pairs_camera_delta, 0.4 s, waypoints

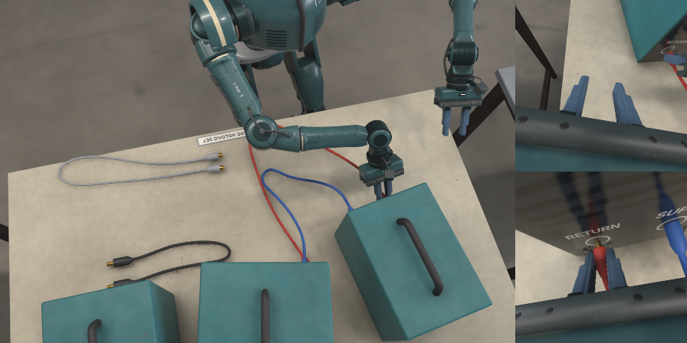R 360 75 1296, 23 83 52, -94 33 -11, 16. L 546 -113 1265, 5 93 37, -100 5 1, 36. Base. Camera 1323, -2 -36 -93

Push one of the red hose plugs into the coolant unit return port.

R: position x=+5 y=+13 z=-4 rotation rx=-0.1 ry=+0.1 rz=+0.1 grip=-16 | L: position x=+0 y=+1 z=+0 | base forward=+0 left=+0 turn_left=+0.0
